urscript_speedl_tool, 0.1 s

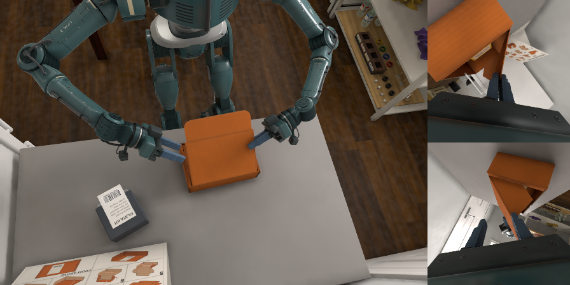R -35 847 315, 84 53 -11, -24 55 80, 53. L 196 897 366, -82 28 -50, 13 -77 -63, 5. Base. Camera 1035, 8 92 38, 100 -8 0

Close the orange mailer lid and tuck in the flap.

speedl(in_tool([-0.076, -0.033, 0.007, -0.48, 0.05, -0.50]), a=5) # right
rq_move(131) # right
speedl(in_tool([0.000, 0.000, 0.000, 0.00, 0.00, 0.00]), a=5) # left
rq_move(255) # left
set_base([0.000, 0.000, 0.00])
